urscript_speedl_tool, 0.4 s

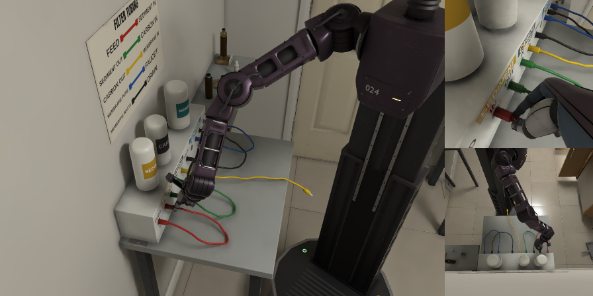R -143 951 795, -55 82 -18, 21 34 91, 0, tips 8 36 103, 13 50 106, 6 37 53, -9 36 47, -18 35 42. Base. Camera 1851, 0 67 75, 100 0 0

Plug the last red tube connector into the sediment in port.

speedl(in_tool([-0.001, 0.000, 0.000, 0.00, 0.00, 0.00]), a=5)
rq_move(201)
set_thumb([-0.005, -0.091, 0.022])
set_index([-0.013, 0.085, 0.023])
set_middle([0.000, -0.003, 0.014])
set_ring([0.002, -0.004, 0.017])
set_little([0.002, -0.006, 0.018])
set_base([-0.001, 0.001, 0.001])
